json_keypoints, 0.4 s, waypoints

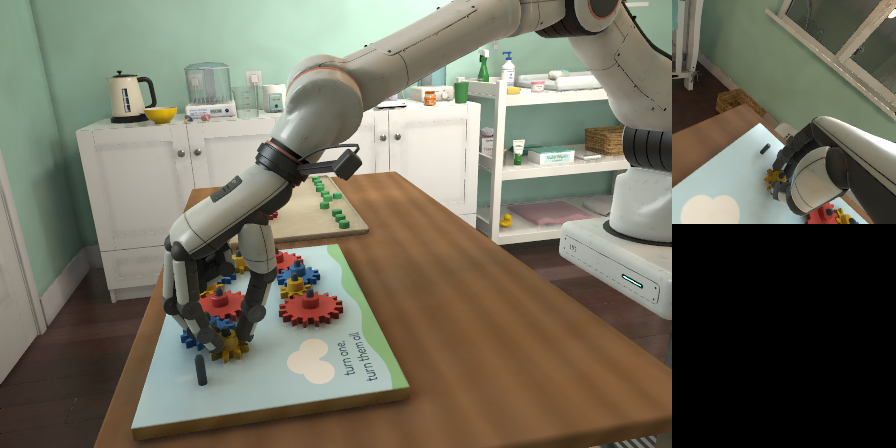R 843 241 49, 4 2 -100, 98 17 4, 14, tips 21 48 176, 34 83 178, 9 83 178, -14 61 79, -31 59 72. Base. Camera 797 786 348, -15 -94 -31, -98 18 -5
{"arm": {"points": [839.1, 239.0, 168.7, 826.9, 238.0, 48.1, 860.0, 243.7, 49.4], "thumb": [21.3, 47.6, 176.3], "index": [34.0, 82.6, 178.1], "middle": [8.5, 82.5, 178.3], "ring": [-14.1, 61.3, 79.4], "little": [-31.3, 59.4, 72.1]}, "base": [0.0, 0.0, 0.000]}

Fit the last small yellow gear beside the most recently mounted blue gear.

{"arm": {"points": [838.9, 239.1, 168.7, 823.2, 237.5, 48.0, 863.2, 244.4, 49.5], "thumb": [21.2, 43.6, 176.4], "index": [34.1, 86.8, 178.0], "middle": [8.5, 86.8, 178.3], "ring": [-14.3, 61.6, 79.2], "little": [-30.3, 59.4, 72.5]}, "base": [0.0, 0.1, 0.000]}
